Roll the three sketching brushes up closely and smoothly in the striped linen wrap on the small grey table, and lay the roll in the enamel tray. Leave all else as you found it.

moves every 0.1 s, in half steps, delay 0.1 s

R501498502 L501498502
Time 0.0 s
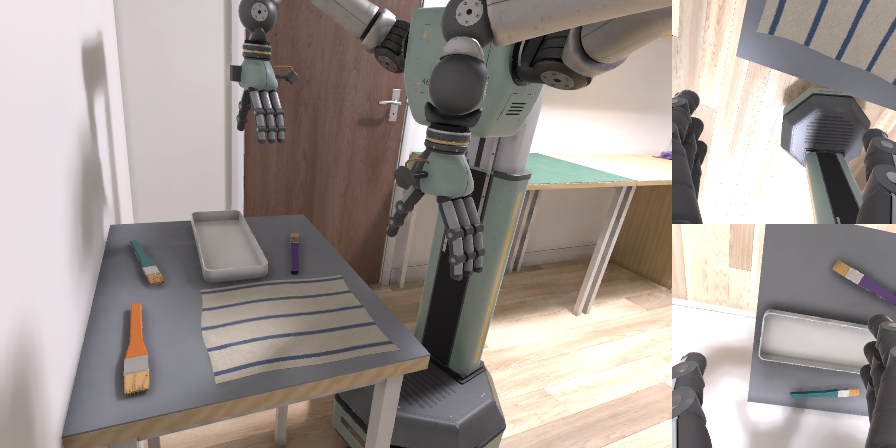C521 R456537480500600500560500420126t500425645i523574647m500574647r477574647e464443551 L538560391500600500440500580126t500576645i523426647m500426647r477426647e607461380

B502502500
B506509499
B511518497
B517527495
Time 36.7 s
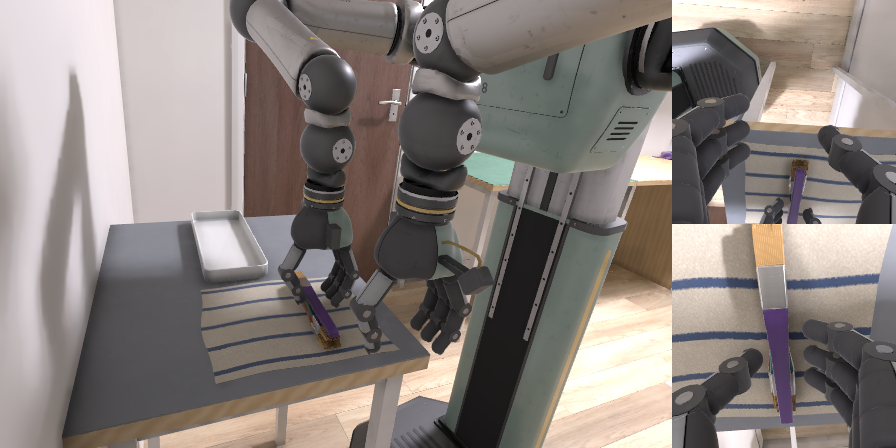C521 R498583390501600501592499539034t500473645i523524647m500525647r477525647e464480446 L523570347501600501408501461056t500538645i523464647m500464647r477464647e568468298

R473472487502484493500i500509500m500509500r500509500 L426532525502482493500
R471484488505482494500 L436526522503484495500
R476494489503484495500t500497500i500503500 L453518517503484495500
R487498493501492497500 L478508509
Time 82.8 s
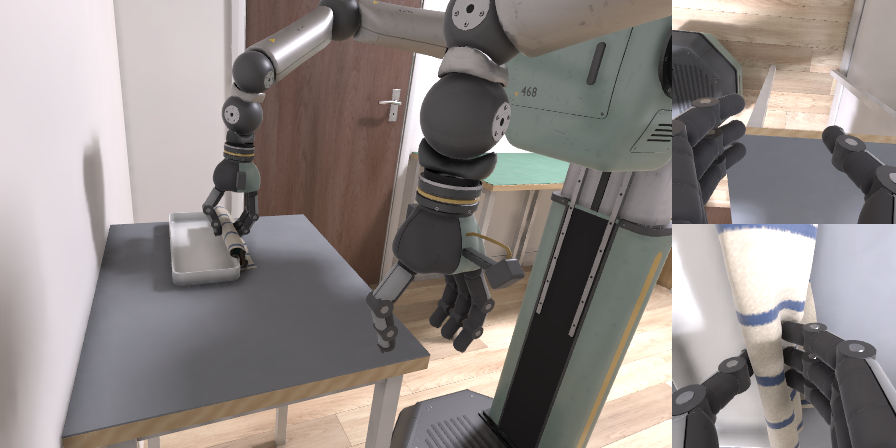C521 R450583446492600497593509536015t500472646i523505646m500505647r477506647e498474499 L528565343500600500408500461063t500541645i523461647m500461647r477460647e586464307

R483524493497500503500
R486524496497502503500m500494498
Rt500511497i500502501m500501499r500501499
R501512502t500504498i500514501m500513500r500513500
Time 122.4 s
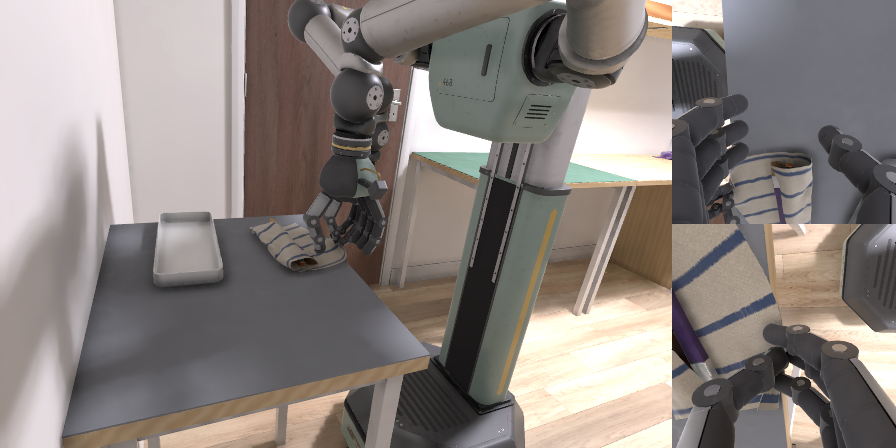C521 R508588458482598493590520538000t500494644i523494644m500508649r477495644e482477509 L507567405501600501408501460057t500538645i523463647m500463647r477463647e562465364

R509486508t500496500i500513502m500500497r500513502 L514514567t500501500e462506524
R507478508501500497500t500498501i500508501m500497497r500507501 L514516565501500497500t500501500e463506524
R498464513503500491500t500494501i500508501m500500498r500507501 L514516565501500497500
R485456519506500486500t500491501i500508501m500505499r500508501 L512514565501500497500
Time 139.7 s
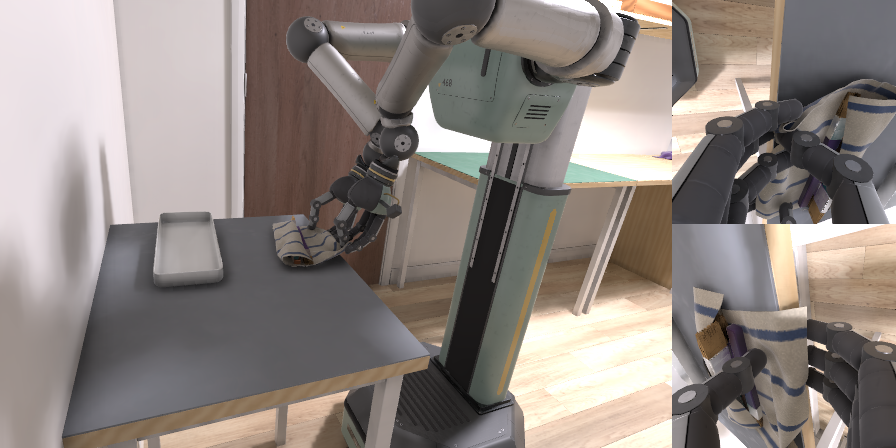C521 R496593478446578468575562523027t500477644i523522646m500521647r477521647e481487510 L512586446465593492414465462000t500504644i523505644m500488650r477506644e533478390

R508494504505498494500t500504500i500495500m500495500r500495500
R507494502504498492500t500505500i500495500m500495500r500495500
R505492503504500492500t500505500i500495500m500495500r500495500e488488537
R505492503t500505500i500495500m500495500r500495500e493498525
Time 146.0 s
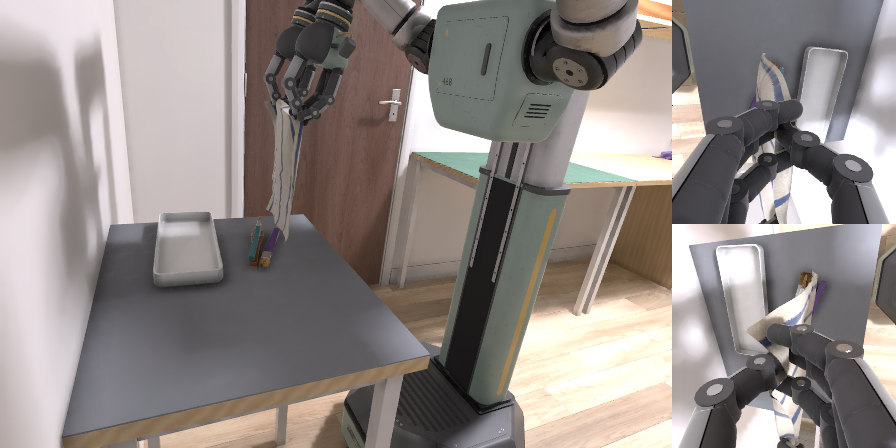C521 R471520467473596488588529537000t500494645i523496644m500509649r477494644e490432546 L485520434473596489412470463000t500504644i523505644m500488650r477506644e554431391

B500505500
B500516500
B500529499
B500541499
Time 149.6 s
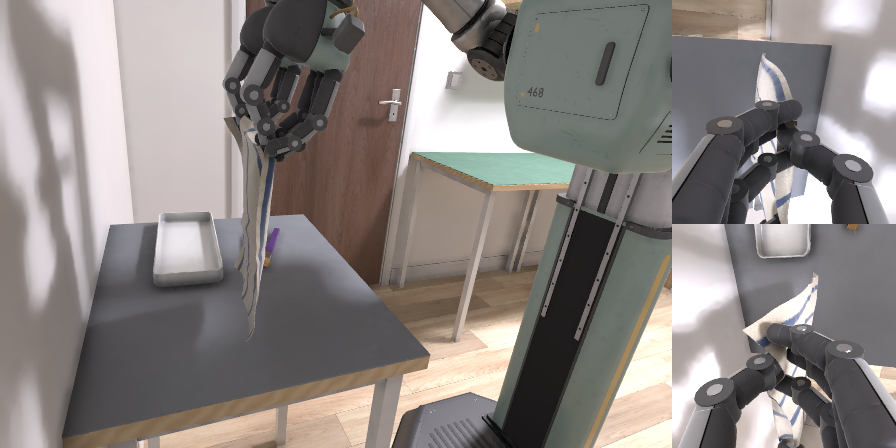C521 R467520394472595488588531536000t500494645i523496644m500509649r477494644e514437471 L481520360471595488412469464000t500504644i523505644m500488650r477506644e569436338

R434506468499500503500 L436506468499500503500
R442506474 L442506474
R452504479499500503500 L452506479499498503500
R464504486 L466502485
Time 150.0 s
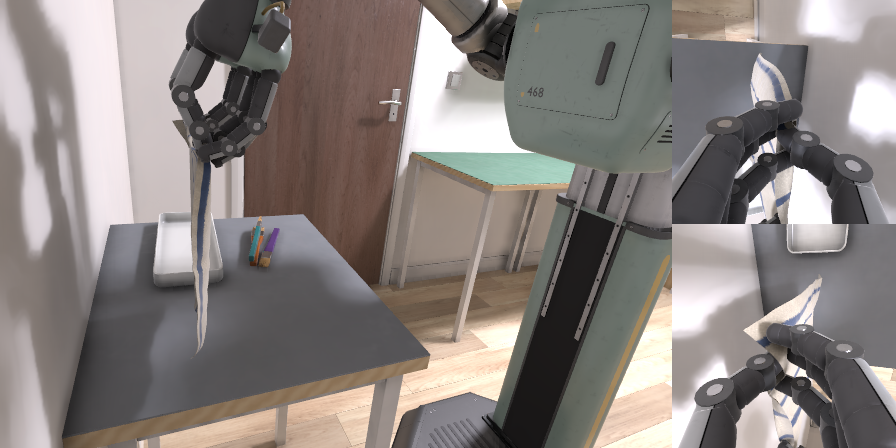C521 R452521386471595488588532536000t500494645i523496644m500509649r477494644e514443459 L466521353471595488412468464000t500504644i523505644m500488650r477506644e561442345

R478504490 L478502490499500503500
R496514499 L495514497500500500500
R510524505501500497500 L509528503501500497500
R522538510503500495500 L522538510501500496500
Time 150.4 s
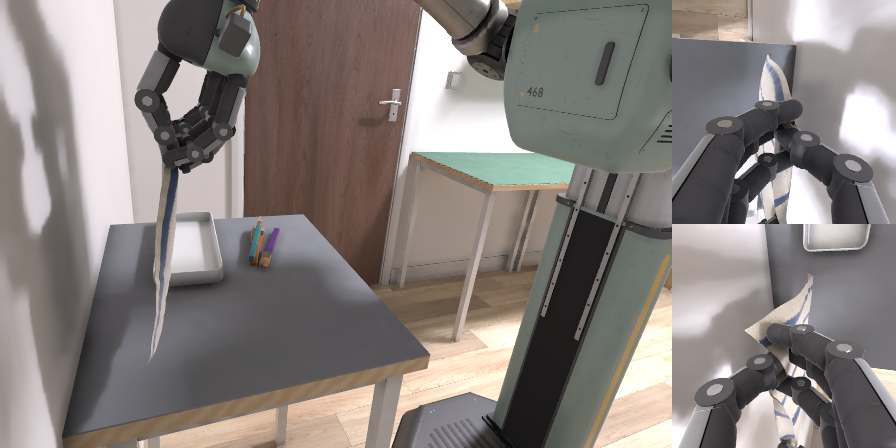C521 R447523384470595487587533536000t500494645i523496644m500509649r477494644e514447453 L461523351470595488413468464000t500504644i523505644m500488650r477506644e558446349

R532548515503500495500 L533546513503500495500
R541550519501502496500 L543552518503500495500
R548550521501500496500 L548550521503500495500
R553550523502500493500 L551548524503500495500
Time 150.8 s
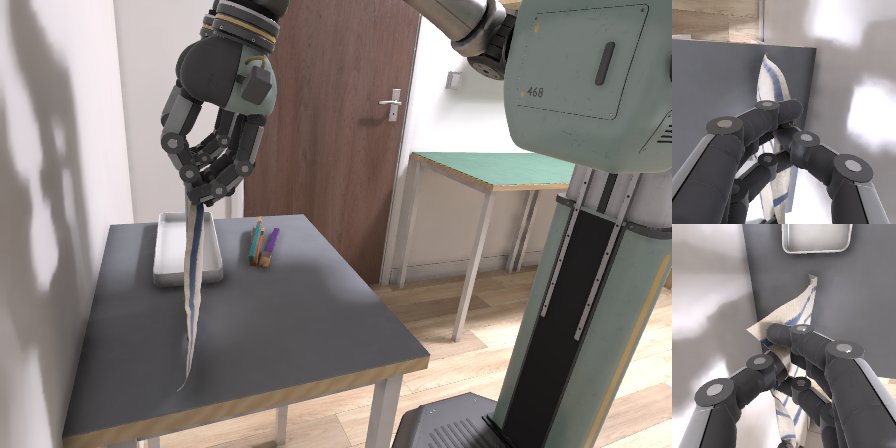C521 R453533387473596489589529537000t500494645i523496644m500509649r477494644e511449457 L467533353474596489411471463000t500504644i523505644m500488650r477506644e558448344

R554550525502500493500 L553550523503500495500
R553548523503500495500 L553550523503500495500
R553548523503500495500 L553548521502500493500
R553548523502500493500 L553546523502500493500e502514487
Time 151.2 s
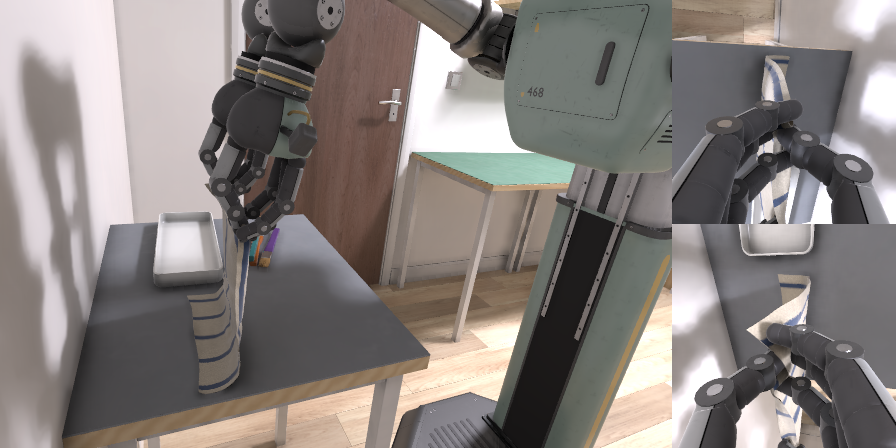C521 R464545391477597491590525537000t500494645i523496644m500509649r477494644e508452464 L478544358477597491411475463000t500504644i523505644m500488650r477506644e561451337

R553548523502500493500 L553548523503500495500e502514487
R551546524503500495500e492516509 L553548523503500495500
R553548523503500495500e492520507 L553548523503500495500
R551546522502500493500e492522507 L551548522503500495500
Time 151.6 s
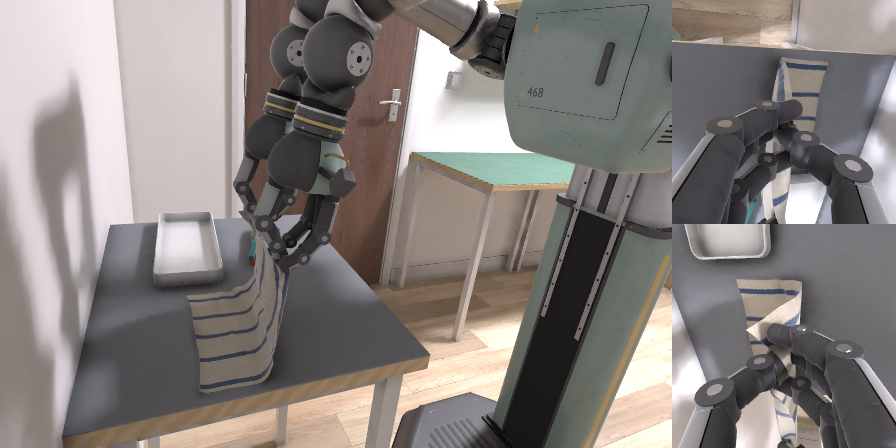C521 R475556396481598492590520537000t500494645i523496644m500509649r477494644e505456468 L489555363481598492410480462000t500504644i523505644m500488650r477506644e562454333

R551548524502500493500 L551550524502500493500
R553550523502500493500 L553548523502500493500
R553550523503500495500 L553548521503500495500
R551548524503500495500 L551548522503500495500
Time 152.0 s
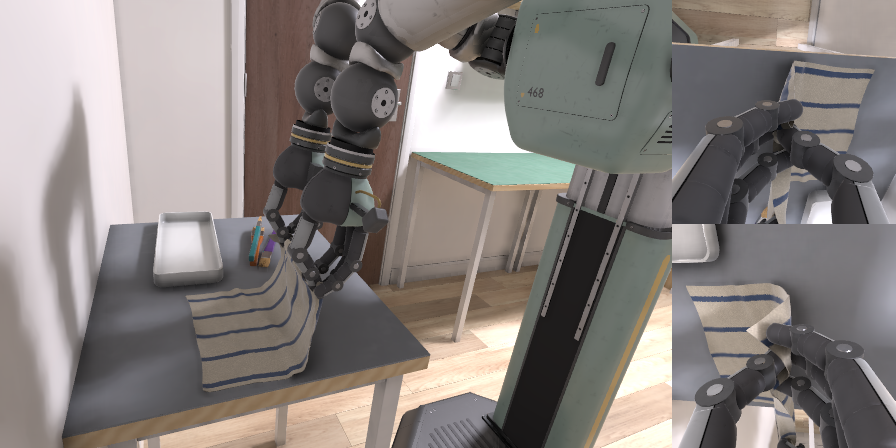C521 R486567401486599494591515538000t500494645i523496644m500509649r477494644e503460470 L500566368486599494409484462000t500504644i523505644m500488650r477506644e562459331

R551546524503500495500 L551548524502500493500
R553546523502500493500 L553546523502500493500
R555544523502500493500 L556544525503500495500
R553536521503500495500 L553536523503500495500
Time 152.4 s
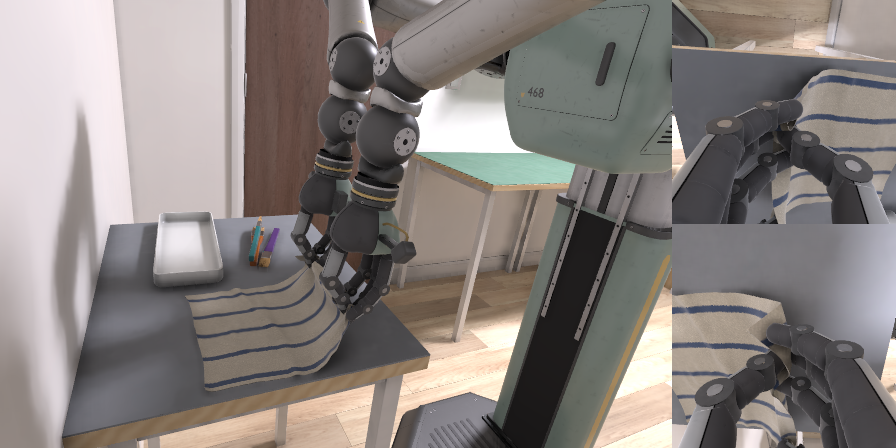C521 R497578406490599496592511538000t500494645i523496644m500509649r477494644e502467471 L511577373490599496408489462000t500503644i523505644m500488650r477506644e561465329

R548530521503500495500e498516494 L548530521503500495500
R539522517503500495500 L539522517503500495500
R527514513501500496500 L529516512503500495500
R517508507501500496500
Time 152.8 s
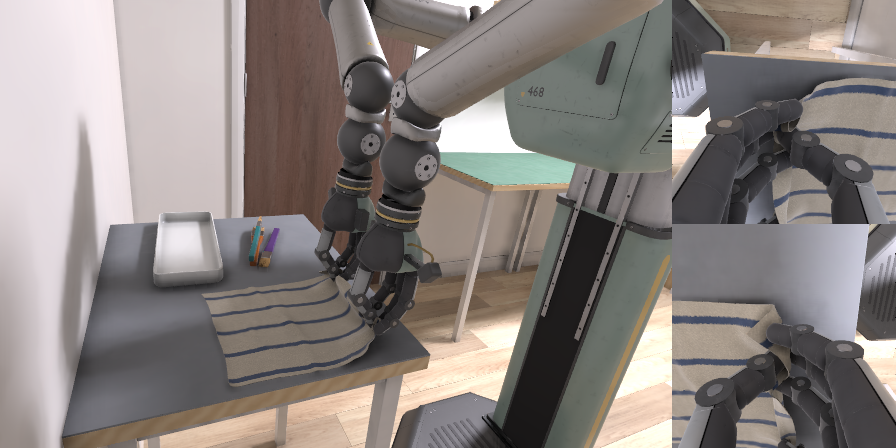C521 R507585410494600498592507538000t500494645i523496644m500509649r477494644e501470471 L521584377494600497408493462000t500503644i523505644m500488650r477506644e560470328

L505502503
L503498501
hold
hold
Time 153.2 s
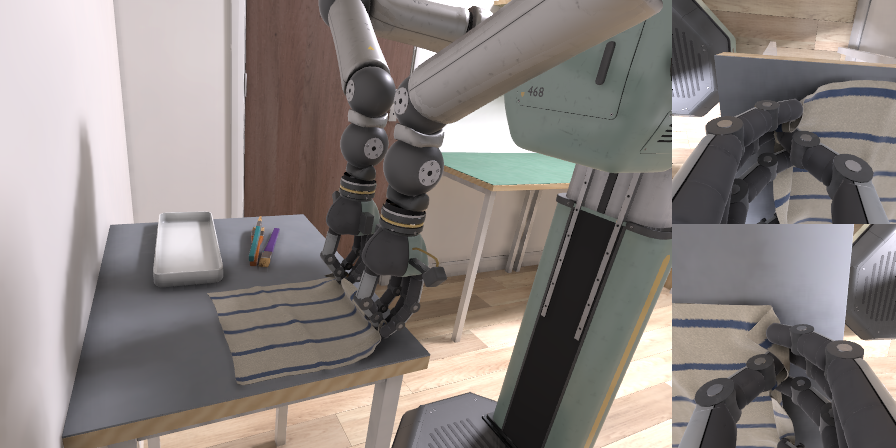C521 R509586410496600498592505538000t500494645i523496644m500509649r477494644e501471471 L523585378495600498408495462000t500503644i523505644m500488650r477506644e560471328

hold
hold
R498498501
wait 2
R503498501
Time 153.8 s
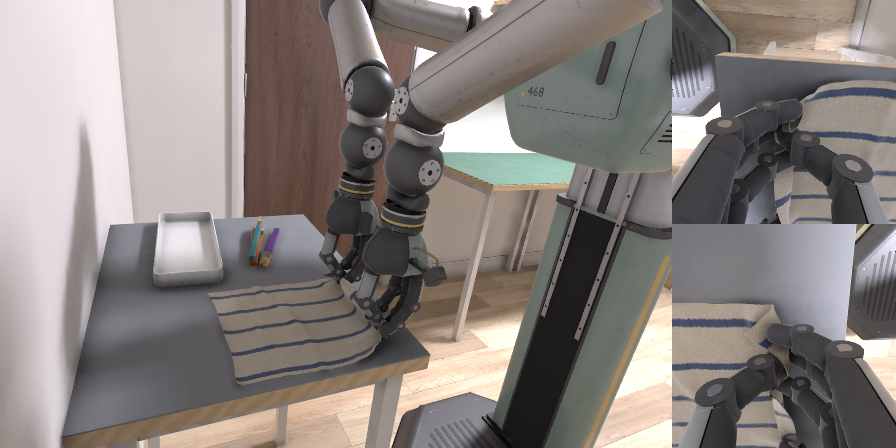C521 R509586410496600498592505538000t500494645i523496644m500509649r477494644e501471471 L523585378495600498408495462000t500503644i523505644m500488650r477506644e560471328

hold
R503498501t500511493i500501500m500487494r500501500 Lt500492495i500498500m500514494r500498500
R505498503t500502497i500508502m500495496r500509502 L505498503499500498500t500500499i500491502m500507496r500490502
R508498504502500499500t500501499m500495497r500510503 L508500504501500497500t500503501i500491503r500489503
R510500505501500497500t500495500i500511502m500499498r500513502 L509500503501500497500t500508502i500488503m500502498r500486503
R514502504501500496500t500497500i500506501m500497498r500507501 L514502504501500496500t500506501i500494501m500505497r500493501
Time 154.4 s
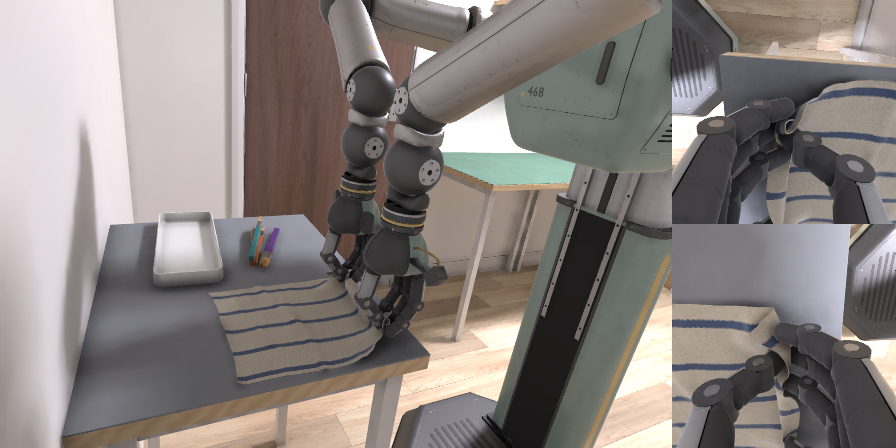C521 R510586411496600499592504538000t500494644i523503645m500510648r477502646e501471471 L524586378496600499408496461000t500505644i523497646m500489649r477498646e560471328

R519504507502500493500t500493501i500507501m500501498r500507501 L517504507503500495500t500509501i500493500m500501497r500493500e497498505
R522506510504500492500t500496501i500503501m500500499r500503501 L522506510504500492500t500503500i500497500m500500499r500497500e499500503
R527506513504500492500t500494500i500505500m500504499r500505500 L527506513503500491500t500505500i500495500m500495500r500495500e498508501
R529506514503500491500t500497500i500503500m500503500r500503500 L531506513503500491500t500502500m500496501
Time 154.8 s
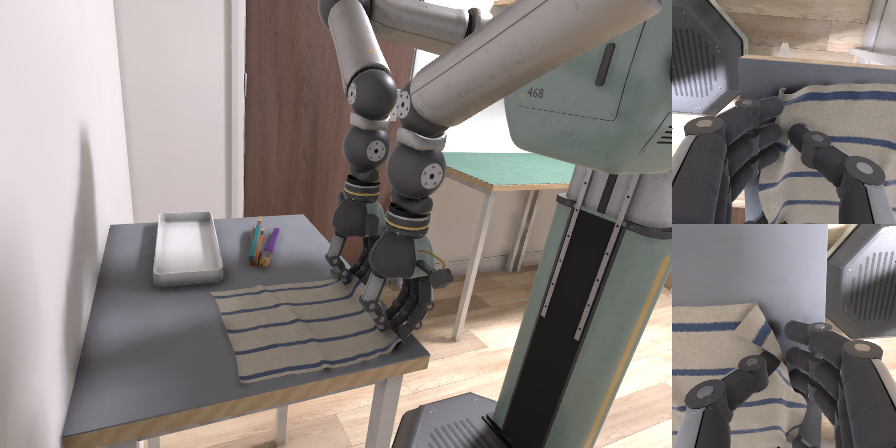C521 R514587412501600500592499538003t500488645i523510647m500509646r477509647e501473472 L528587379501600501408501461004t500513645i523490646m500491646r477490646e560471328

R531504513505500488500t500495500i500506500m500506501r500506500 L531504513505500490500t500505500i500494500m500493500r500494500
R531502513505500490500t500498500i500502500m500503501r500503500 L529502512505500490500t500503500i500497500m500497500r500497500
R529500512505500490500t500496500i500505500m500505501r500505500 L527498513505500490500t500505500i500495500m500495500r500495500
R526490511503500491500t500498500i500502500m500503500r500502500 L526488511503500491500t500503500i500497500m500497500r500497500
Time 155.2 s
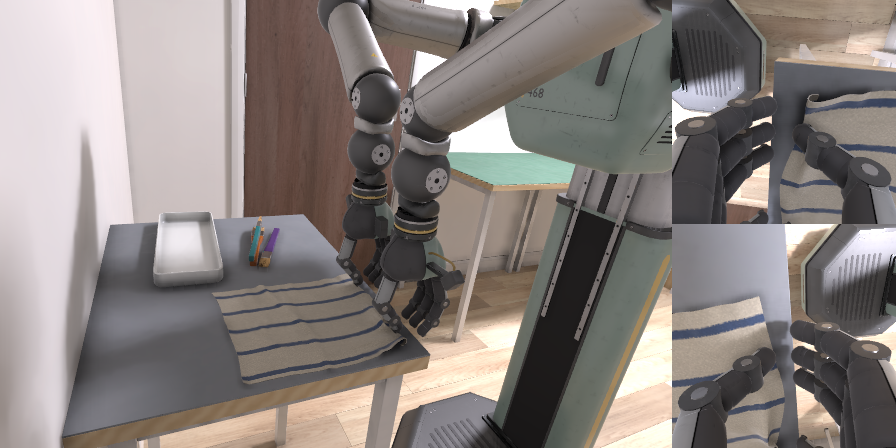C521 R520588415509600504592490538012t500484645i523514646m500514647r477514647e501474472 L534588382509600504408510462014t500517645i523485646m500485646r477485646e560473328

R519472509502500493500t500495500i500505500m500505500r500505500 L522474510502500493500t500505500i500495500m500495500r500495500
R510456512501502497500t500498500i500502500m500502500r500502500 L515460502t500503500i500497500m500497500r500497500
R495450518500506500500t500495500i500505500m500505500r500505500 L506450486499500503500t500505500i500495500m500495500r500495500
R474446525499510503500t500493500i500507500m500507500r500507500e502460539 L498446467497500505500t500508500i500493500m500493500r500493500
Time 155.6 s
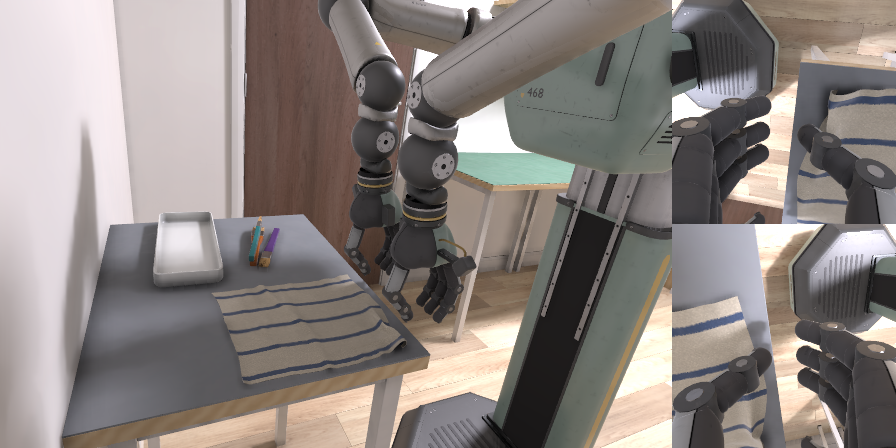C521 R523582418513599505592486537020t500480645i523518646m500518647r477518647e500472474 L538582383512599505409513462023t500521645i523480646m500480646r477480646e562470326

R452448534499512504500t500490500i500510500m500510500r500510500 L490446447498500507500t500510500i500490500m500490500r500490500
R437460538500510506500t500490500i500509500m500509500r500509500 L481458433498500507500t500512500i500489500m500489500r500489500
R424476540499510504500 L476474424496500508500t500511500i500489500m500489500r500489500
R419486537499512504500 L473482420496500508500i500493500m500493500r500493500e534482475
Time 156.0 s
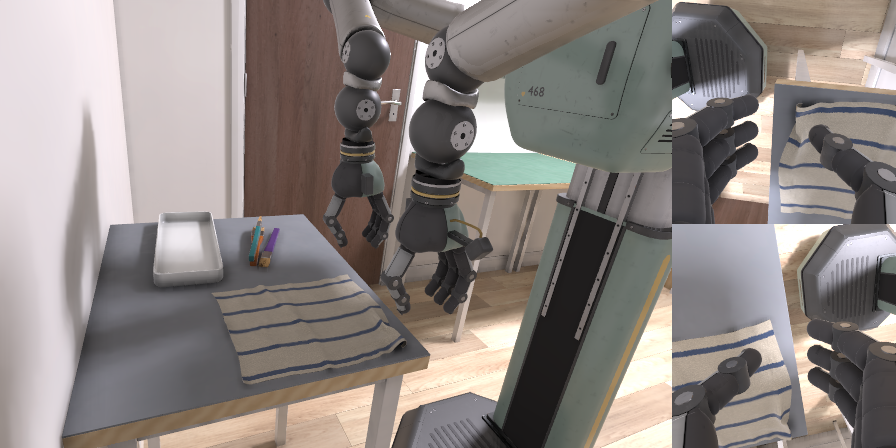C521 R512572425510599503595490529040t500471645i523528647m500528647r477528647e501464485 L535572371507600504408508462044t500532645i523469646m500469646r477469646e569462319

R418492540499512504500 L473486420496500508500e533484477
R418494540500510506500 L477490432496500508500
R421494541500510506500 L483492446496500508500
R424498546500512506500e503498530 L489492466
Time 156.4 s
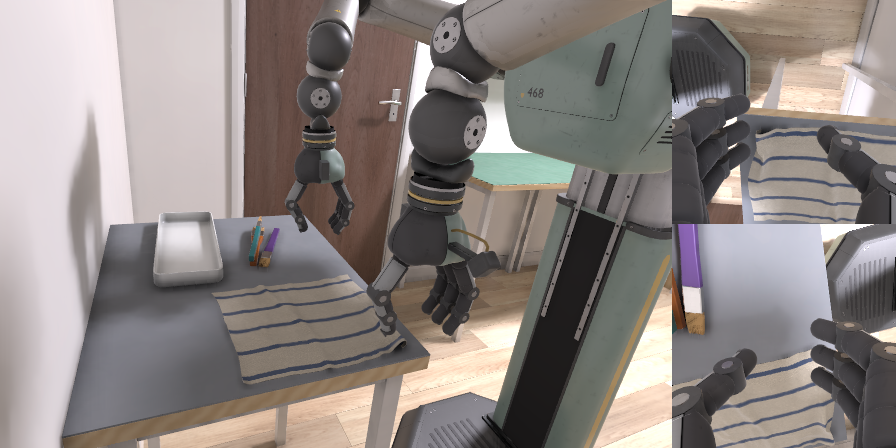C521 R494571433507600502597493521044t500468645i523530647m500530647r477530647e502463495 L529569355502600501408502461055t500537645i523465646m500465646r477464646e577459314

R428500552499512504500 L496496487499500503500
R430504557498510507500e502520541
R435508560498510507500e503528543
R446508556499512504500
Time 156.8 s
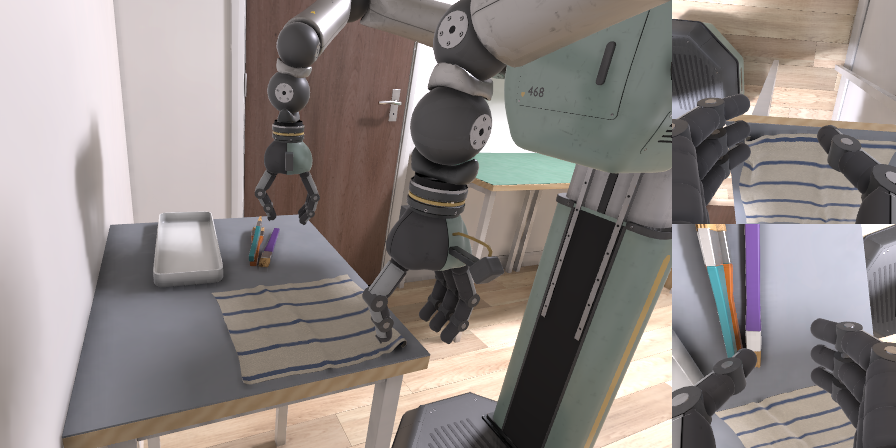C521 R478571445503600500599497513044t500468645i523530647m500530647r477530647e503464504 L527569351500600500408500462055t500537645i523465646m500464646r477464646e579459312

R459504544499512504500
R475502527500508506500
R490500509
hold
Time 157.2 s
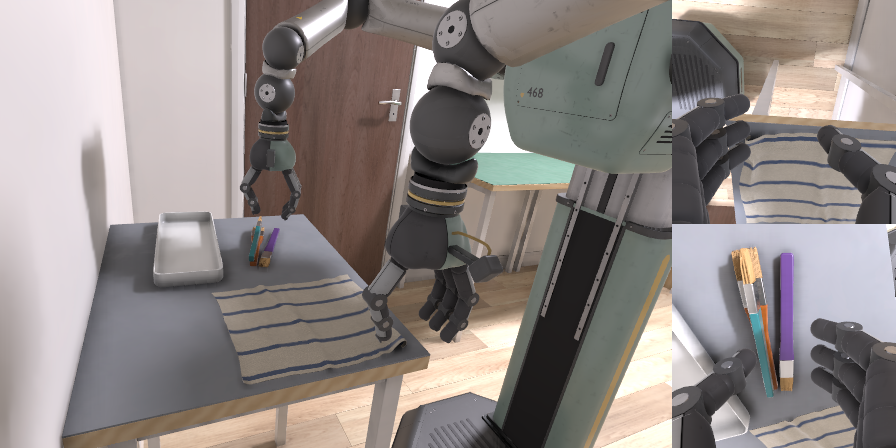C521 R470573454500600500600500506044t500468645i523530647m500530647r477530647e504467510 L527569352500600500408500462055t500537645i523465646m500464646r477464646e579459312

hold
hold
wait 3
R504498499
hold
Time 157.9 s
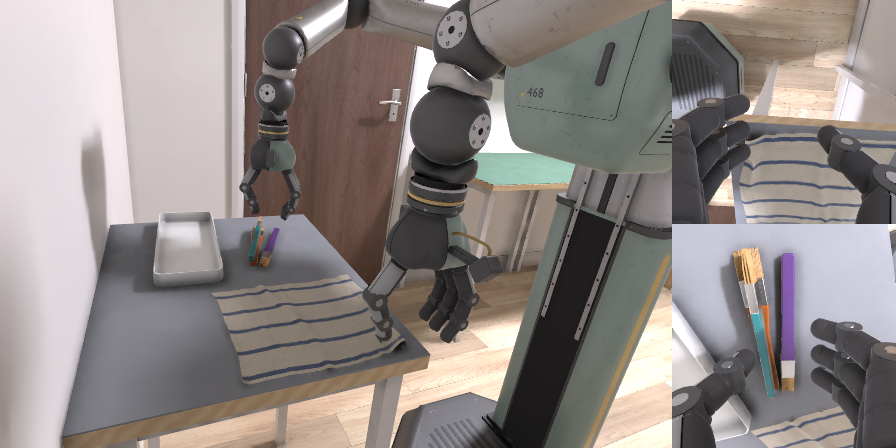C521 R470573453500600500600500506044t500468645i523530647m500530647r477530647e504467510 L527569352500600500408500462055t500537645i523465646m500464646r477464646e579459312

hold
hold
R486510496500502500500t500497500i500503500m500503500r500503500
R472524492500504500500t500494500i500507500m500507500r500507500
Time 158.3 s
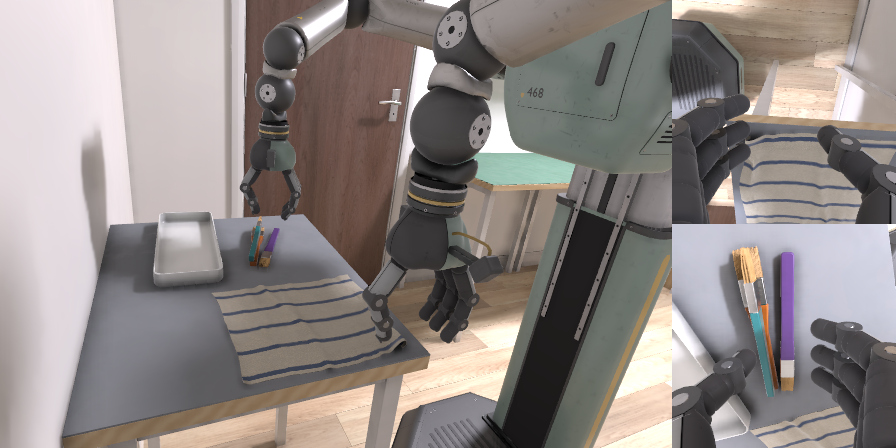C521 R469573453500600500600500506044t500468645i523530647m500530647r477530647e504467510 L528569352500600500408500462055t500537645i523465646m500464646r477464646e579459312

R463536488500504500500t500492500i500509500m500509500r500509500
R461542489500504500500
R475544493500504500500e489542472
R491542499500504500500i500501500e493546483
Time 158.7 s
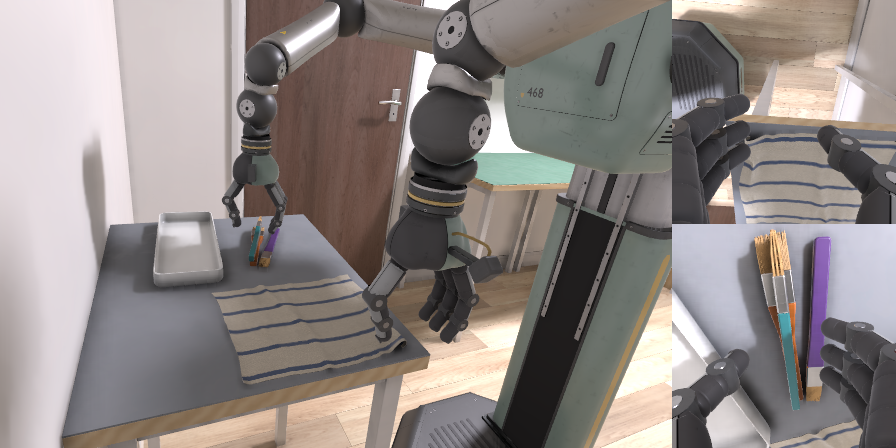C521 R461581451500600500600500503059t500461645i523538647m500538647r477538647e501472503 L527569352500600500408500462055t500537645i523464646m500464646r477464646e579459312

R500534500499506503500e496532489
R502522499499504503500e498516492
R504510501
R506502500500502500500
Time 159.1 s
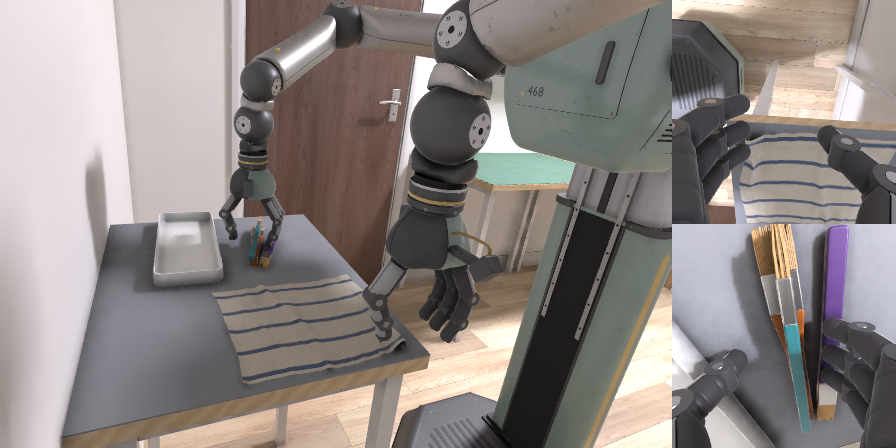C521 R460588451500600500600500500061t500460645i523539646m500539647r477539647e500478502 L528569352500600500408500462055t500537645i523464646m500464646r477464646e579459312

R515502500
R521502500i500501500
R524502503
R526502502
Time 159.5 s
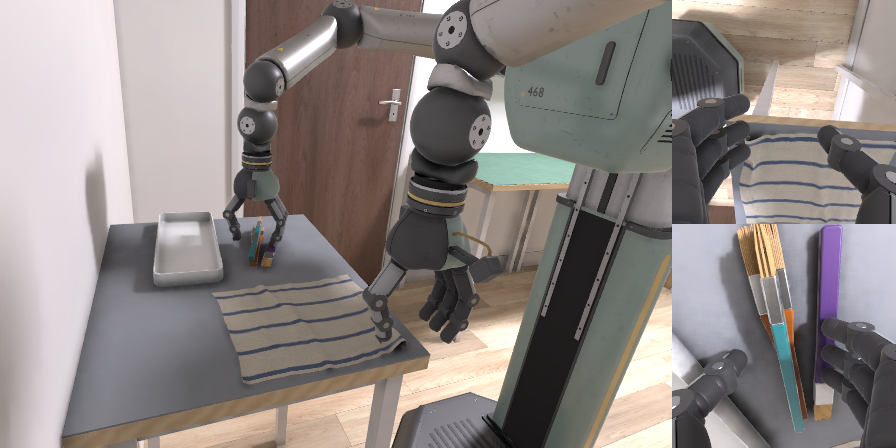C521 R463588450500600500600500499061t500460645i523538646m500539647r477539647e500478503 L527569352500600500408500462055t500537645i523464646m500464646r477464646e579459312

R523502501
R517502501t500502499i500499500m500498500r500498500
R511496503m500499500r500499500
R505492503500498500500t500506499i500496500m500496500r500497500
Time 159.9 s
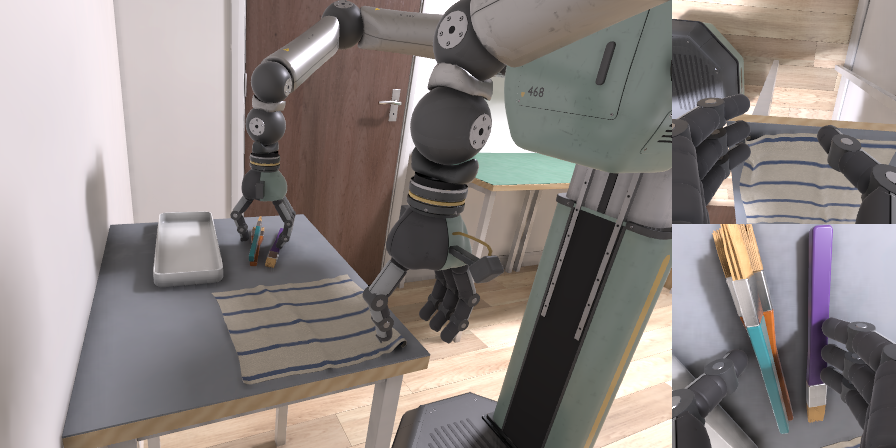C521 R467588450500600500600500499059t500461645i523538646m500538647r477538646e501478505 L528569352500600500408500462055t500537645i523464646m500464646r477464646e579459312

R494490495500488500500t500507499i500495500m500496500r500496500
R486492490499480498500t500508500i500495500m500495500r500495500
R483498486499486498500t500501501i500498500m500498500r500498500
R484502488t500502501i500496500m500496500r500496500
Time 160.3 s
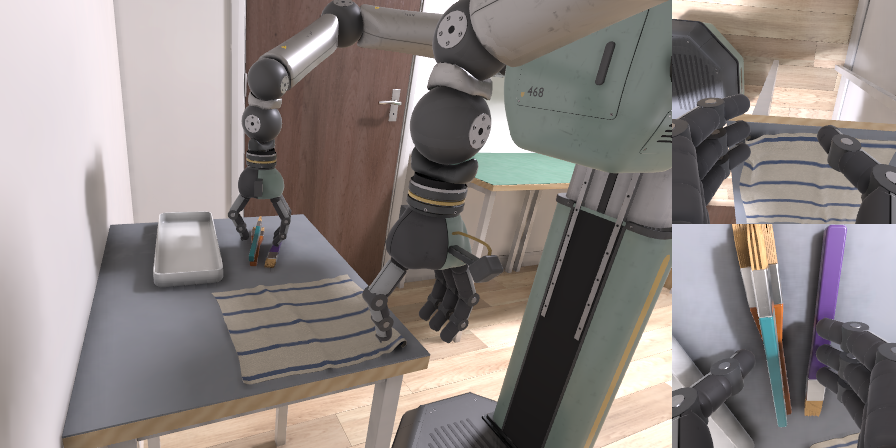C521 R465586449501600499600499508048t500468644i523534646m500534647r477534647e501477503 L528569352500600500408500462055t500537645i523464646m500464646r477464646e579459312

R490502495t500503500i500495500m500495500r500495500
R497502499t500504500m500495500r500495500
Rt500501500i500499500m500499500r500499500
Rt500504500i500498500m500498500r500498500
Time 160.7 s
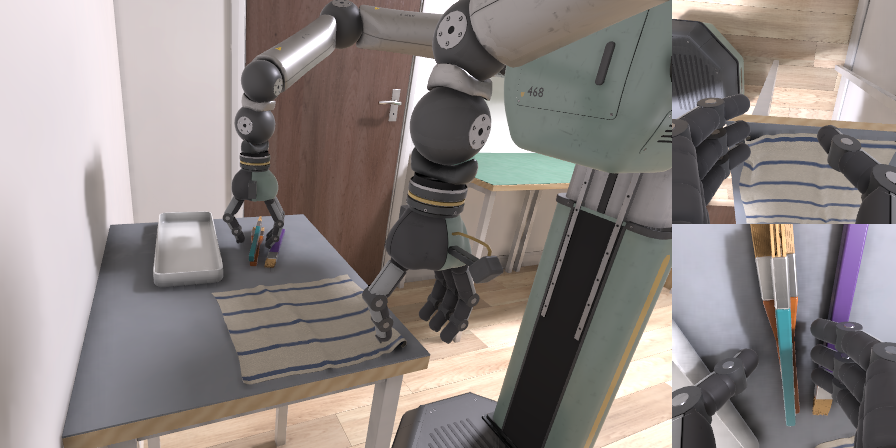C521 R462587448502600499600498509042t500470645i523530647m500529647r477530647e500478500 L527569352500600500408500462055t500537645i523464646m500464646r477464646e579459312

Rt500501500i500499500
Rt500502500
Ri500499500m500499500r500499500
R504498501t500505500i500496500m500495500r500496500
R506498500500502500500i500495500m500495500r500495500
Rt500505500i500495500m500495500r500495500
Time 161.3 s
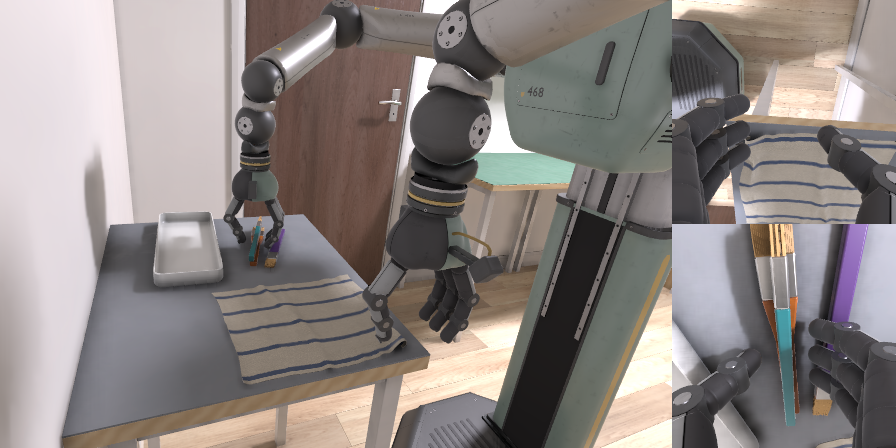C521 R463587448502600499600498509036t500473645i523528646m500527647r477527647e500478500 L527569352500600500408500462055t500537645i523464646m500464646r477464646e579459312

R503498503t500505500i500495500m500495500r500495500
Rt500505500i500495500m500495500r500495500
Rt500505500i500495500m500495500r500495500
Rt500505500i500495500m500495500r500495500
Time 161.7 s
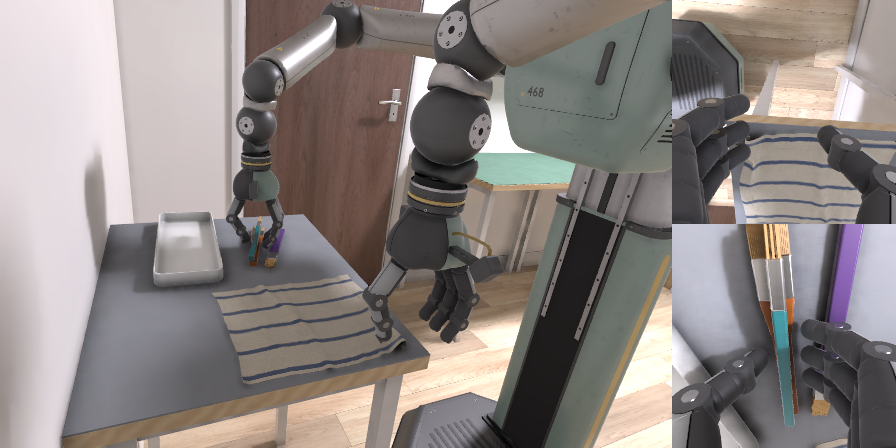C521 R463587448502600499600498508024t500479645i523521646m500521647r477521647e500478501 L528569352500600500408500462055t500537645i523464646m500464646r477464646e579459312

Rt500505500i500495500m500495500r500495500
Rt500505500i500495500m500495500r500495500
Rt500505500i500495500m500495500r500495500
Rt500505500i500495500m500495500r500495500
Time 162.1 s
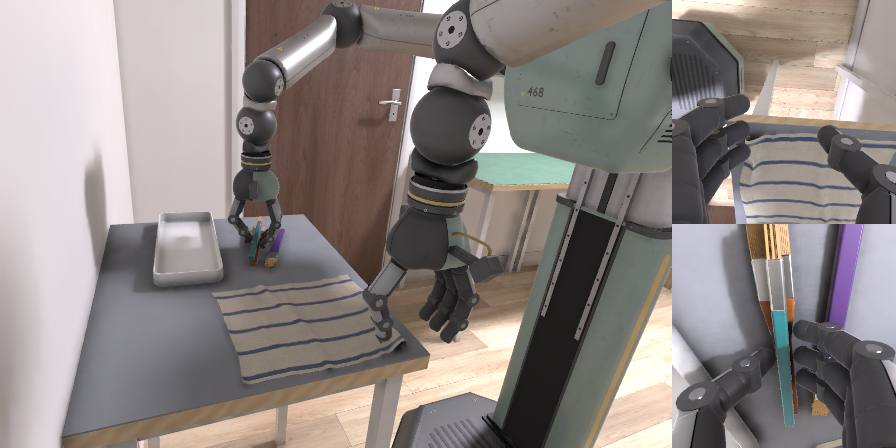C521 R463587448502600499600498508013t500484645i523516647m500515647r477515647e500478501 L528569352500600500408500462055t500537645i523464646m500464646r477464646e579459312

Rt500505500i500495500m500495500r500495500
Rt500499500i500495500m500499500r500495500
Rt500502499i500499499m500498499r500499499
Rt500506497i500498498m500497498r500498498
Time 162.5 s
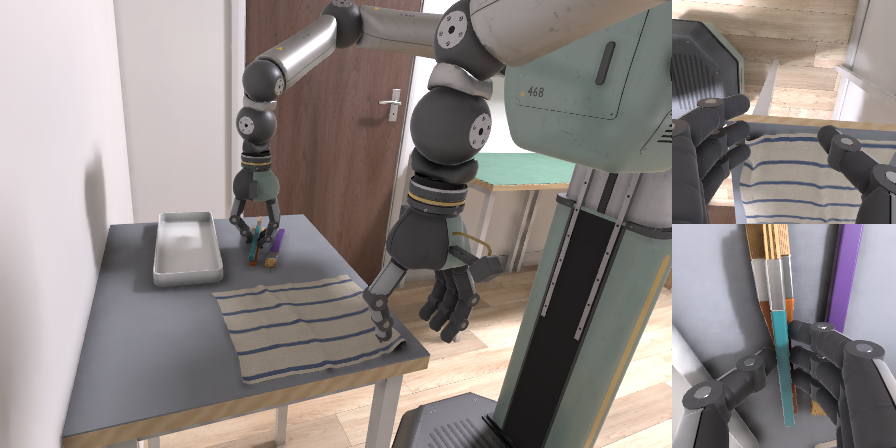C521 R463587448502600499600498508008t500486645i523511647m500511647r477511647e500478501 L528569352500600500408500462055t500537645i523464646m500464646r477464646e579459312

Rt500511496i500497498m500495498r500497498
R502496499r500496498
R504478499501496502500t500510496i500496499m500495498
R508460493501492502500m500494498
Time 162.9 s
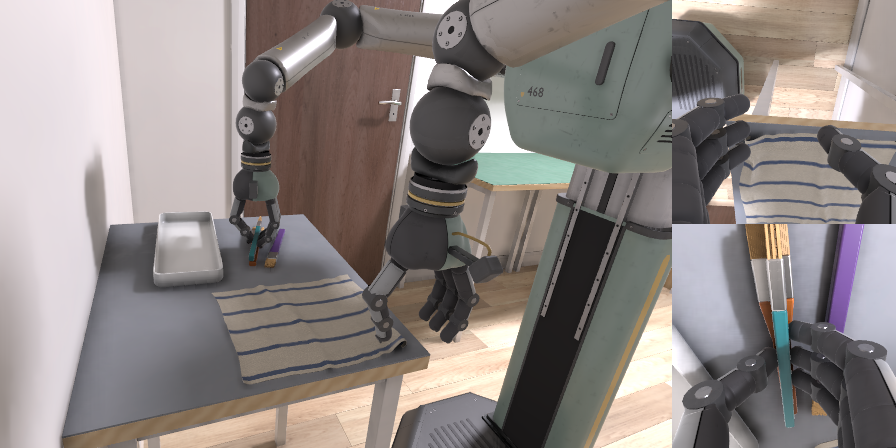C521 R463587448502600500600498508006t500488645i523511646m500511647r477511646e500478501 L527569352500600500408500462055t500537645i523464646m500464646r477464646e579459312

R524452476500490500500t500509496
R538454453500490500500i500495498
R551472436500490500500
R557490426500490500500e495494449
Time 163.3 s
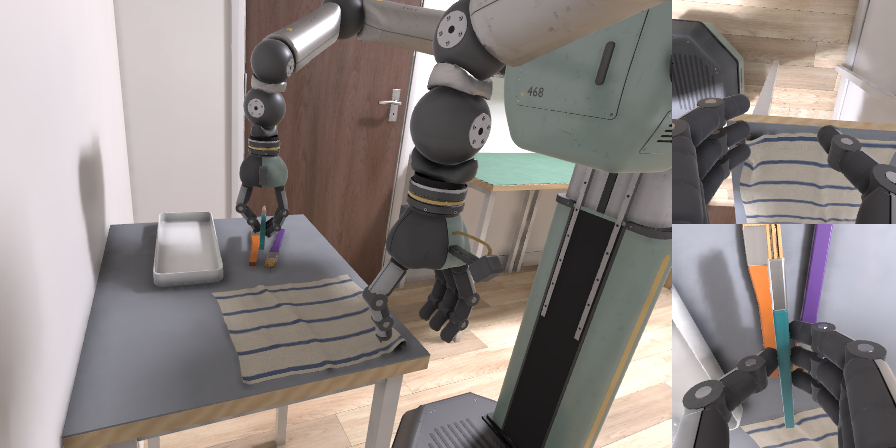C521 R468578441501600499599499515005t500488645i523511646m500511647r477511646e500473500 L528569352500600500408500462055t500537645i523464646m500464646r477464646e579459312

R559500425502490499500e495498443
R559498425500490500500e497502436
R560500425500490500500e499504435
R561500427500490500500
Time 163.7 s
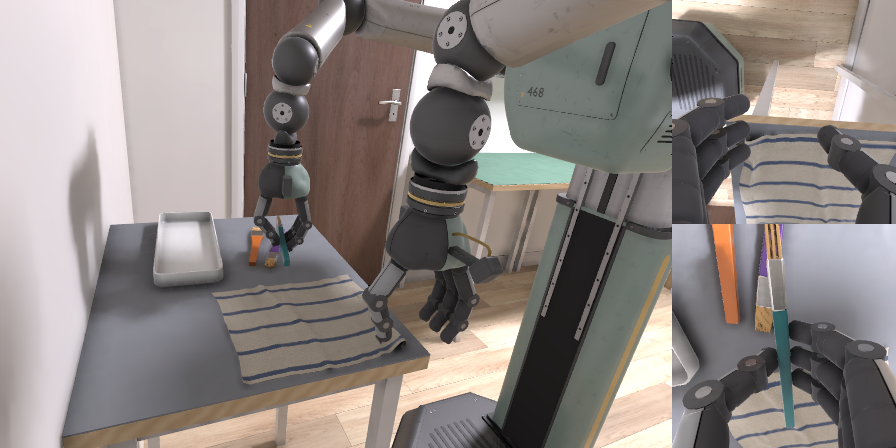C521 R481578424501600500597499523005t500488645i523511646m500511647r477511646e500472489 L527569352500600500408500462055t500537645i523464646m500464646r477464646e579459312

R559498427498490501500
R559498425498490501500
R559500425500490500500
R559502425500490500500
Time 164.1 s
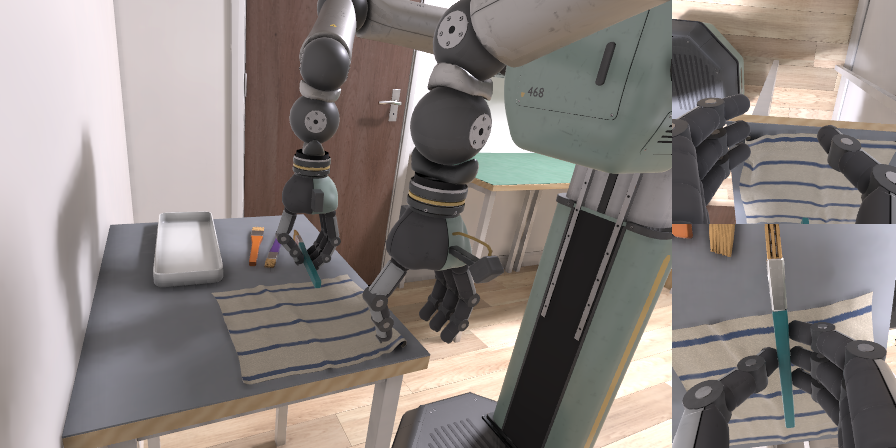C521 R493578408501600500595499530005t500488645i523511646m500511647r477511646e500473476 L528569352500600500408500462055t500537645i523464646m500464646r477464646e579459312

R557506426498490501500
R553512433498490501500
R541522450500490500500e519512440 L503498501
R525528465500492500500e514514456
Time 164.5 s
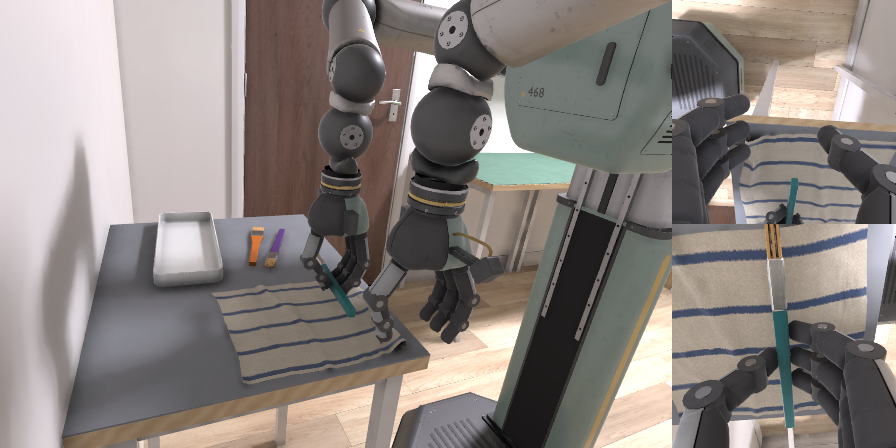C521 R505580392501600500593500537005t500488645i523511646m500511647r477511646e503476460 L528569351500600500408500462055t500537645i523464646m500464646r477464646e579459312

R510518484498496501500
R503504497498498501500
hold
hold
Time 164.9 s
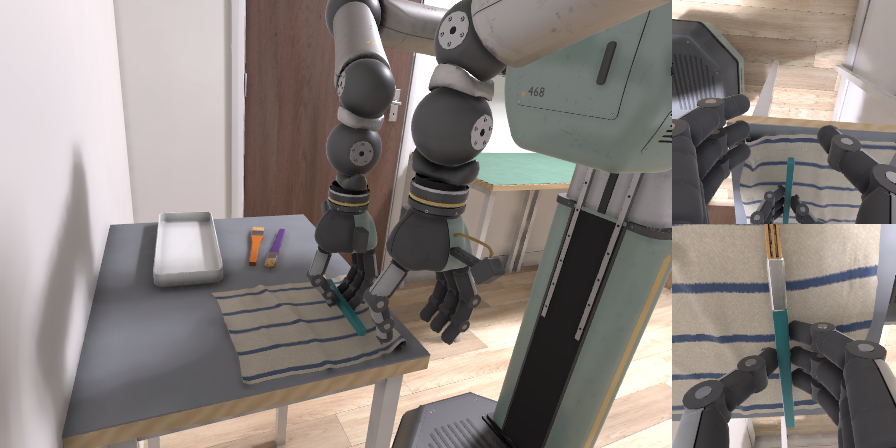C521 R506584388500600500592500540005t500488645i523511646m500511647r477511646e505478454 L528569351500600500408500462055t500537645i523464646m500464646r477464646e579459312

hold
hold
R499498504
hold
hold
